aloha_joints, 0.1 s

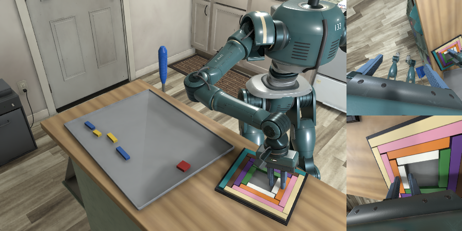R joints 60 53 -64 94 -105 80 79, 512 -270 887, 15 16 -98, -66 -72 -22, 24. L joints 125 17 -105 71 -57 97 -128, 497 79 1182, 0 0 -100, 0 -100 0, 110. Torso joints 397. Base. Camera 1083 -678 1602, -80 12 -59, 15 99 0
[2.183, 0.298, -1.838, 1.246, -0.998, 1.696, -2.237, 1.00, 1.051, 0.930, -1.110, 1.645, -1.830, 1.404, 1.377, 0.22, 0.397, 0.000, 0.000, 0.000]

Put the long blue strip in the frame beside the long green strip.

[2.184, 0.299, -1.838, 1.246, -0.998, 1.696, -2.236, 1.00, 1.066, 0.933, -1.103, 1.652, -1.819, 1.427, 1.380, 0.22, 0.397, 0.000, 0.000, 0.000]
